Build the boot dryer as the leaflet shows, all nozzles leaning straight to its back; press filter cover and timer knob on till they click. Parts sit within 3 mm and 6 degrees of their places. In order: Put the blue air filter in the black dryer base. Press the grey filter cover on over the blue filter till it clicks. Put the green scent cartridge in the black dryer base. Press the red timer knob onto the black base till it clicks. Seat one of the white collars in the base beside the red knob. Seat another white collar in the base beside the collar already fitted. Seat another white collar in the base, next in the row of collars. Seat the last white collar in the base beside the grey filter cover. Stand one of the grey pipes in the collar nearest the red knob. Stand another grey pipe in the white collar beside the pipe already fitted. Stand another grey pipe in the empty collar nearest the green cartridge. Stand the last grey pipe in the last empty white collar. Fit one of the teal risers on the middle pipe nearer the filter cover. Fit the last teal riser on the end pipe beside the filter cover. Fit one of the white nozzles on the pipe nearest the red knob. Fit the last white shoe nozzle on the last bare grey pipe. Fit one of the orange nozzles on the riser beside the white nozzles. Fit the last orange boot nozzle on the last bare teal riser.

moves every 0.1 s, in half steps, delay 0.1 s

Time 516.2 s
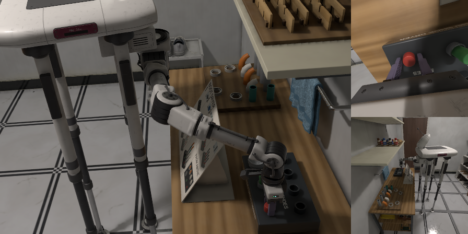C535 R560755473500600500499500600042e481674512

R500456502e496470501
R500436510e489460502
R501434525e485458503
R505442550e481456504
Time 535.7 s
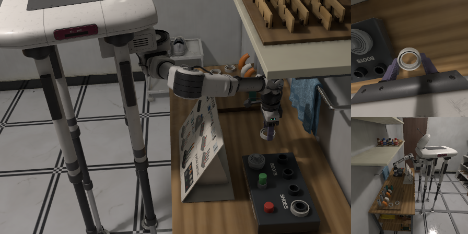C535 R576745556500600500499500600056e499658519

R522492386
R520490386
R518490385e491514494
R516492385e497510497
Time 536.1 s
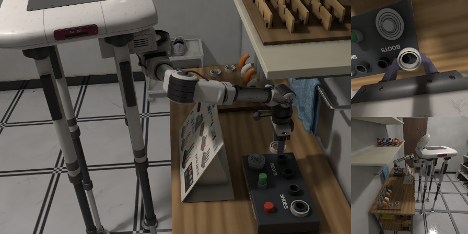C535 R580743532500600500499500600056e494660517

R514492384e502512498
R513496386e513522499
R511500388e516522502
R509508404
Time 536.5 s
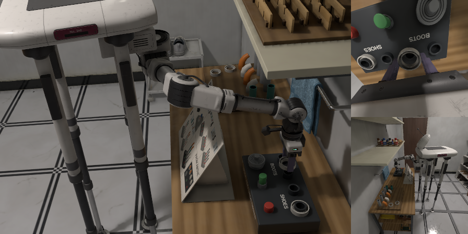C535 R583742508500600500499500600056e495664516

R507516424
R504524454
R502528480
R501520496
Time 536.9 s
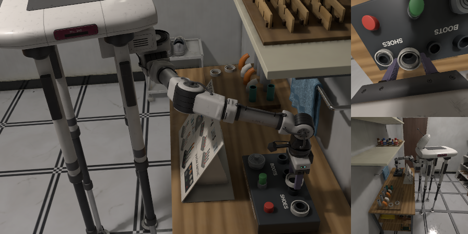C535 R584745491500600500499500600056e499670517

hold
hold
hold
R500502500
R500506500
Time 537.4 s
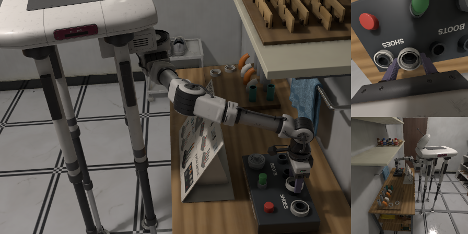C535 R584747491500600499499501600056e499671517

R500512500
R500516500
R500522500
R500526500
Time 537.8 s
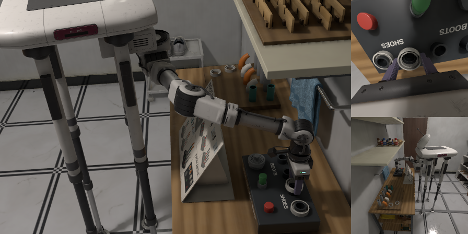C535 R584749491500600499499501600056e500672517

R500528500
R500526500e506506501
R500516500e506500501
Re502500500
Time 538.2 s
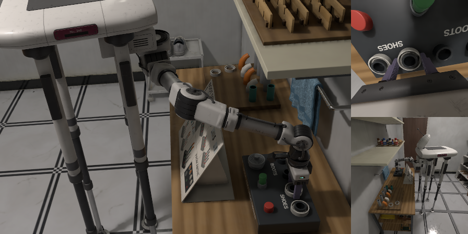C535 R584755491500600500499500600056e500675517

hold
hold
R500502500500500500510
R500500500500500500508
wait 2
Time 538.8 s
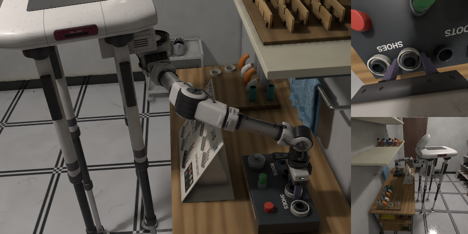C535 R584755491500600499499501600056e500675517

hold
hold
hold
hold
R500480500
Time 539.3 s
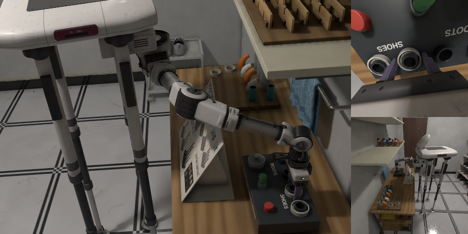C535 R584755491500600499499501600064e500675517

R499460504
R498454518
R495462540
R492474572e480466496
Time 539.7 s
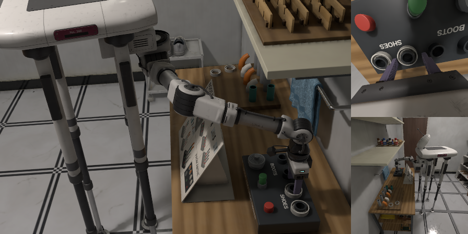C535 R584748493500600499499501600064e499672516

R488484598e476462497
R485494611e480470498
R484498615e488478499
R484502617e493478503
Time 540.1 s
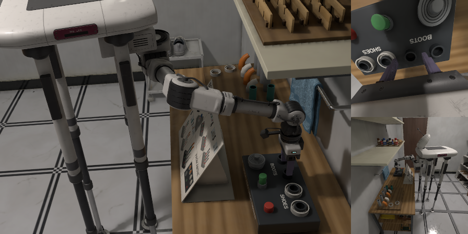C535 R582745513500600499499501600064e494664516

R482502615e501480504
R482504615e507482506
R482502615502500500512e515486507
R482502615e522484511
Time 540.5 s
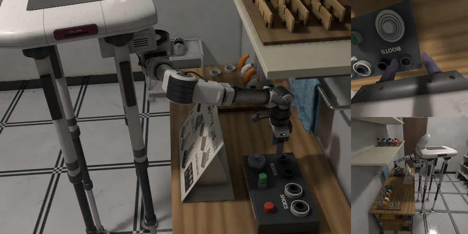C535 R578746537500600499499501600064e494660516

R482502615e526488512
R480504614e530490513
R480504614e537492517
R480502614e543490520
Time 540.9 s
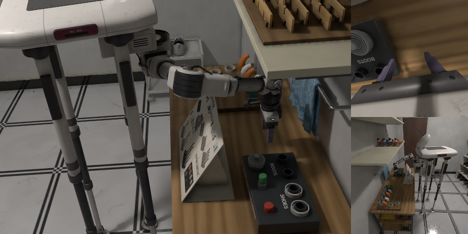C535 R574746561500600499499501600076e499657519

R480502614e548494523
R478502614e555498529
R478502614e560500534
R478502614e563500539
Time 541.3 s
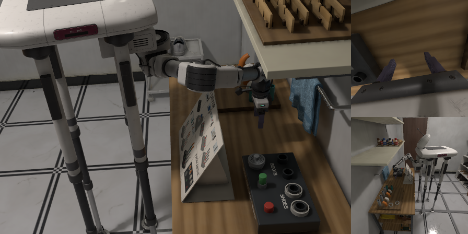C535 R570747588500600499499501600076e513656526

R476502614e566504544
R476502614e569506550
R476502614e571504559
R477504612e570510563
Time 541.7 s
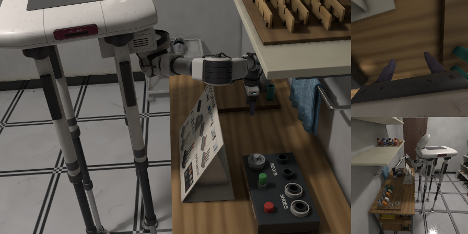C535 R565747609500600499499501600076e524656534

R475502611e570510573
R475502613e567510577
R475502613e565510586
R475502611e559512591
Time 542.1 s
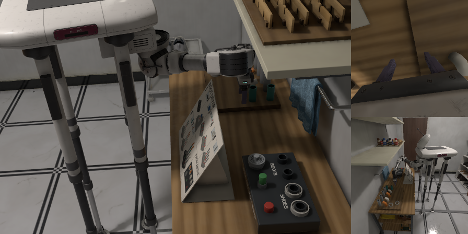C535 R560748633501600499499501600076e539658549

R475502611e555514594
R473504611e548516597
R473504613e542514604
R471502612e535516608
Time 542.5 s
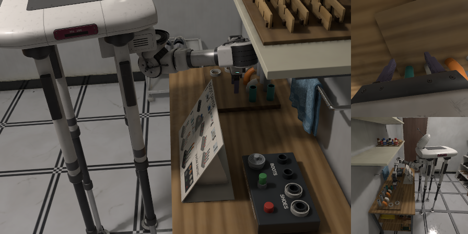C535 R555749657501600499499501600076e550660569

R471502612e528516605
R471502610e519514605
R471502610e512514609
R471502612e506518612
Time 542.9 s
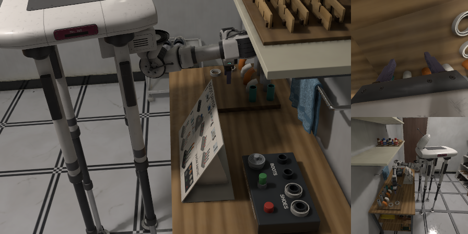C535 R549749680500600499499501600076e557664592

R471504612e498516608
R471506610e491520611
R470508608e485518603
R472516596
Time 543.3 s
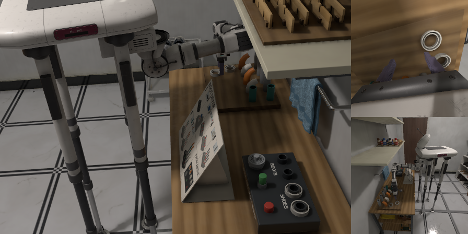C535 R543750704500600499499501600076e556667615

R478524579
R487528550
R493528523
R499518506
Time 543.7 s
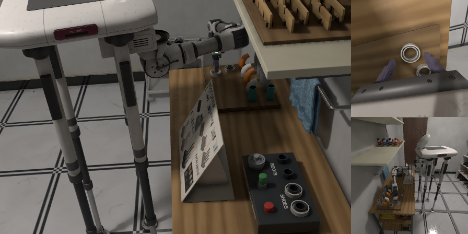C535 R538756718500600499499501600076e553674632

hold
hold
R500500500
R500502500
R500516500
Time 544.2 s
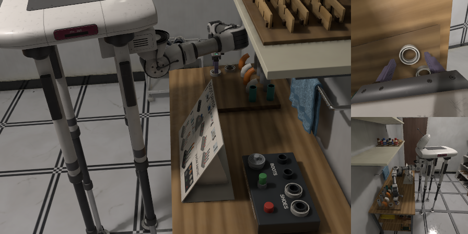C535 R538756718501600500499500600076e553674632

R500530500e499512504
R500532500e499514506
R500526500500500500471e499512504
R500516500
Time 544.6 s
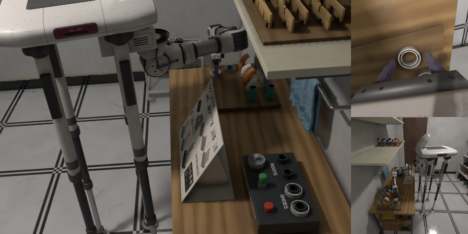C535 R539762718501600500499500600076e552676633

R500508500
hold
hold
hold
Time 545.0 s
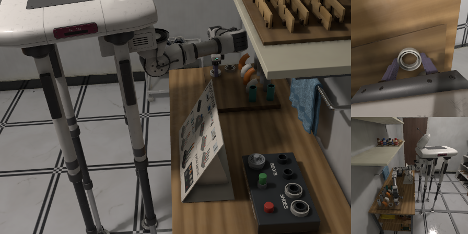C535 R539763718501600500499500600056e552678633

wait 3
R500484498
R502468490
R508460463
R515464432e519466435
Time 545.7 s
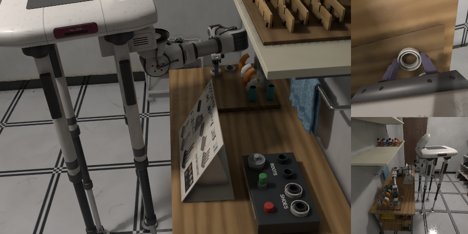C535 R539759717501600500499500600056e554675630

R521472406e522468413
R524480393e519472398
R525488387e514478392
R525492387e506480393
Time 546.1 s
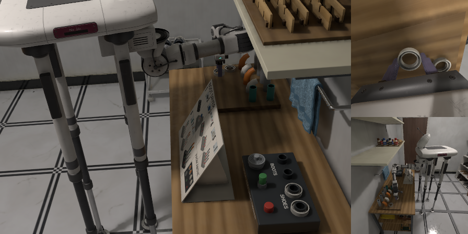C535 R543754700501600500499500600056e557670614

R525492387e498478389
R525492387e490478389
R525490387e483476385
R524492386e476480390
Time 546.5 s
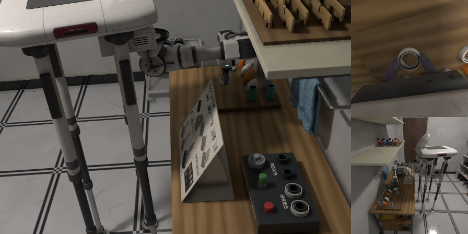C535 R548752676501600500499500600056e557665591

R525492387e467480390
R525492387e459480390
R525492387e452480395
R525492387e446480402
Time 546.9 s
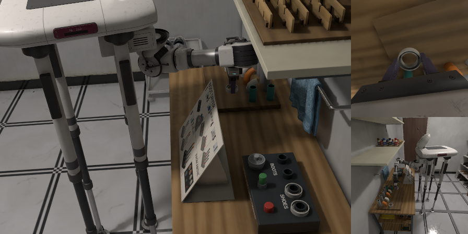C535 R554750649501600500499500600056e547660562

R525492387e439482406
R525492387e434482411
R525492387e430484419
R525492387e427484424
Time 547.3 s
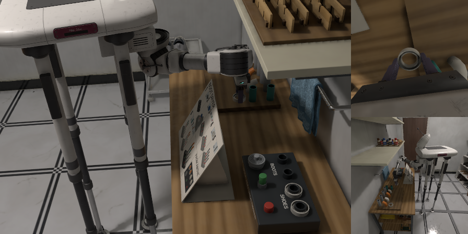C535 R559748625500600500499500600056e534656543

R525492387e425488432
R527492387e425486440
R525492387e426488446
R525492387e430494454
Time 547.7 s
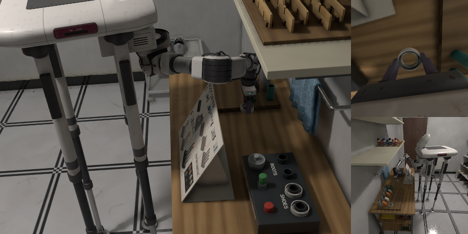C535 R564747605500600500499500600056e522654532

R525492387e435498461
R527492387e438498466
R525492387e445500473
R525492387e450502476
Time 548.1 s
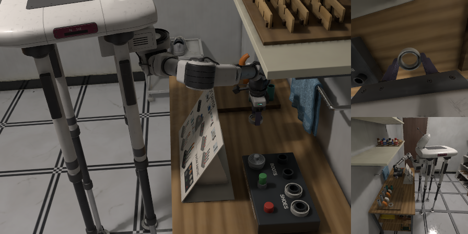C535 R569745581500600500499500600056e507654523

R525492387e457504480
R527492387e465506484
R525492387e470508487
R525494387e476512488
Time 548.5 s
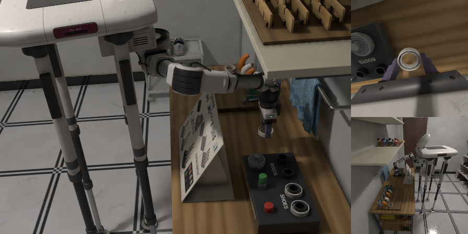C535 R574743557500600500499500600056e498654519

R525492387e482516490
R525492387e491514494
R525496387e499518496
R525500391e505522497
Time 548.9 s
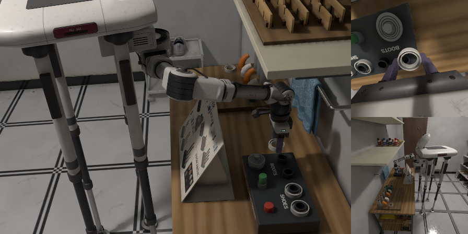C535 R579742533500600500499500600056e494658517

R522510404e511524498
R517518424
R512526456
R506528481
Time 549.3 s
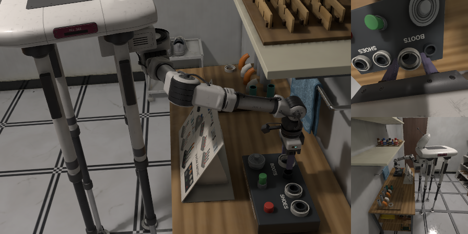C535 R583743513499600500499500600056e496663516

R503518497
R500506500
hold
hold
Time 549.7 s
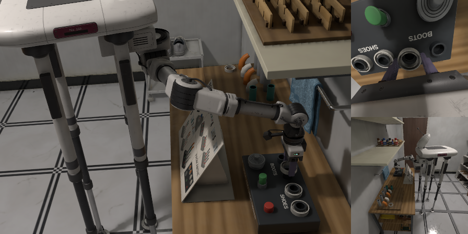C535 R584747511500600499499501600056e497666516

R500504500
R500508500
R500514500
R500518500
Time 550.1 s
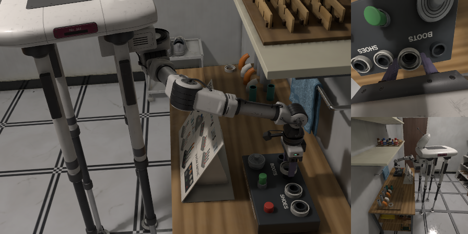C535 R584748511500600499499501600056e497666516

R500524500
R500526500
R500526500e504508501
R500524500
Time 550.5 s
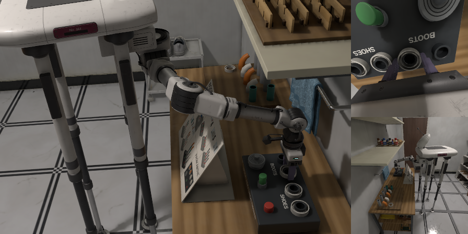C535 R584753510500600499499501600056e498669516

R500516500
hold
hold
R500502500500500500510
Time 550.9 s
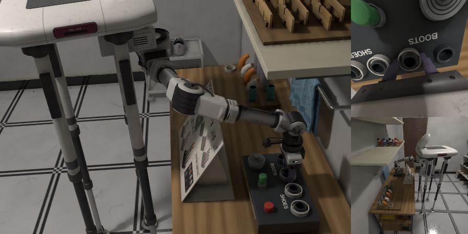C535 R584756510500600499499501600056e498670516

R500500500500500500508
hold
R500498500
hold
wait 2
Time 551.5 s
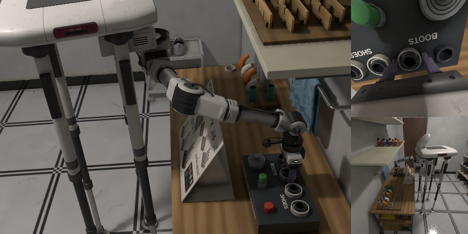C535 R584755510500600499499501600064e498670516

hold
R500482500
R497462503
R494456519
R489462539e485464501
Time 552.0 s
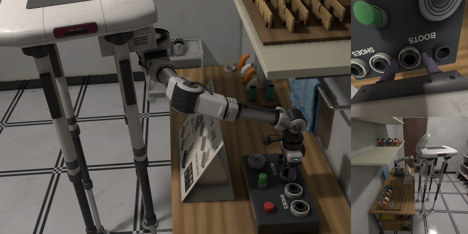C535 R584752511500600499499501600064e497668516

R478474569e484464500
R473484594e484468500
R470494608e489474502
R469498610e495478503
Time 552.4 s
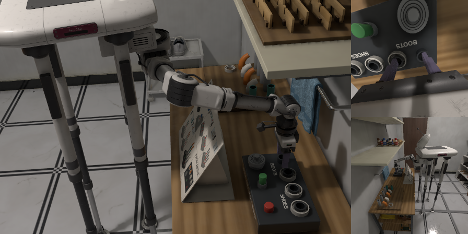C535 R580746524500600499499501600064e494661516

R471502612e505482505
R473502613e514480509
R473502613
R473502613502500500512
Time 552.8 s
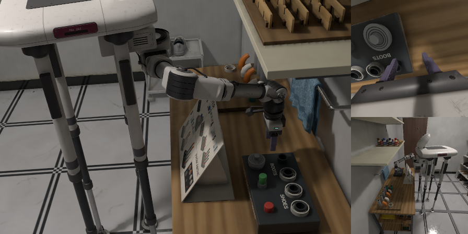C535 R574746547500600499499501600064e495656517

R475502613e537492517
R476502614e545490520
R476502614e552494524
R479502612e555498527
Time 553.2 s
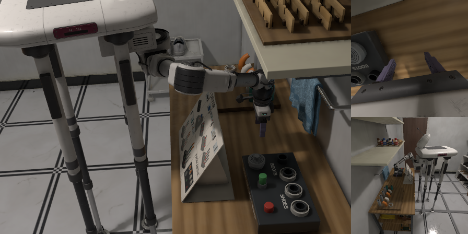C535 R569746571500600499500501600076e502654520

R479502612e564500535
R481502613e569504540
R483502613e573506547
R483504613e576508554
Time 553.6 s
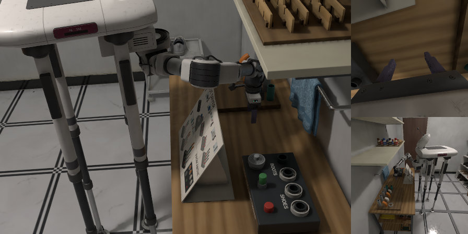C535 R565747595500600499500501600076e515654527

R483504613e578510563
R485502613e577512569
R487502614e575512576
R489502614e571514584
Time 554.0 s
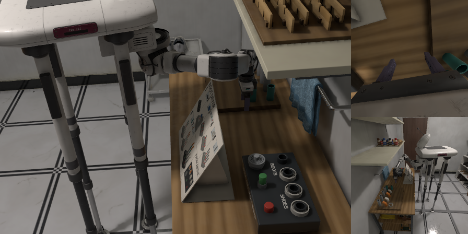C535 R561747618500600499500501600076e531655540

R489502614e568516591
R491502615e561516592
R493502613e555514601
R493502613
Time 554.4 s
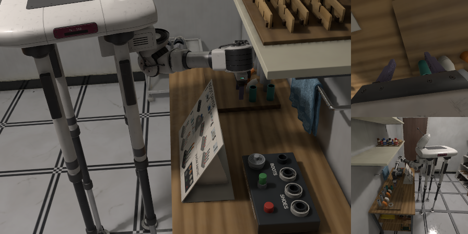C535 R559748643500600499500501600076e546658559

R493502615
R494502616e535520610
R497504614e526514610
R497504614e519516609
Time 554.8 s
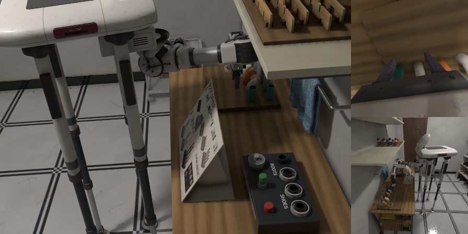C535 R558748670500600499500501600076e556663587

R499502615e512522609
R499502615e505520606
R501502613e498520610
R501504613e490520606
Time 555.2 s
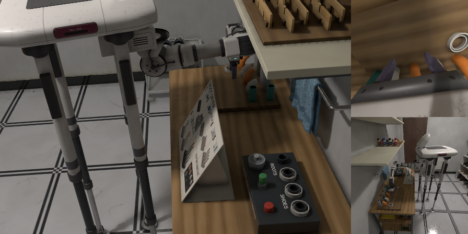C535 R557749691500600499500501600076e558666604

R505506614e483522611
R506510612e476524605
R506516600
R504524581
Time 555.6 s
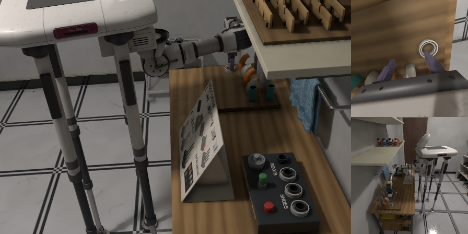C535 R558750717500600499500501600076e553673632

R505528550
R503528523
R503518507
hold
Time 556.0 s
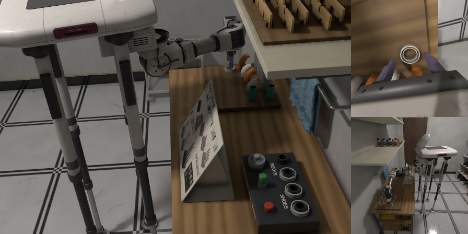C535 R558755727500600500500500600076e550677639

hold
hold
R502516498
R502530500
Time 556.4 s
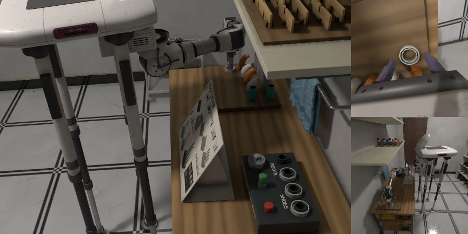C535 R559757727501600500499500600076e550678639

R500534500
R500526500500500500471e497506505
R500516500e499502506
R500508500
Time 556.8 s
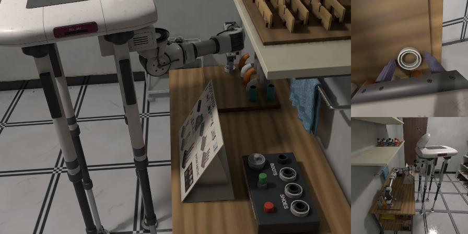C535 R559762727500600500499500600076e549680640

hold
hold
hold
hold
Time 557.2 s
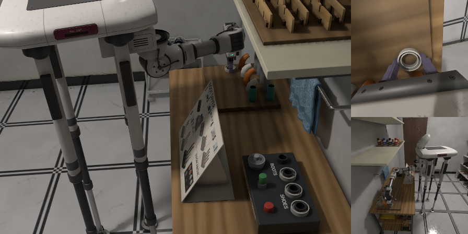C535 R559763727501600500499500600056e549681640

hold
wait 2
R500482498
R498466489
R494460464
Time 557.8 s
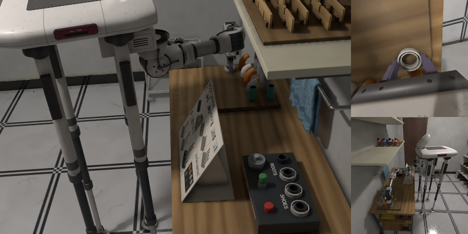C535 R559761727501600500499500600056e550680640

R491464432
R490472406e530462410
R490480391e527462397
R491488385e521470396
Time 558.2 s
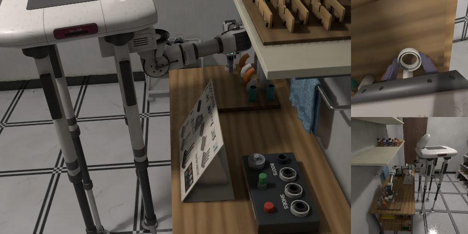C535 R557754711501600500499500600056e555673627

R493492384e514476392
R498492383e506472391
R500492381
R504490382
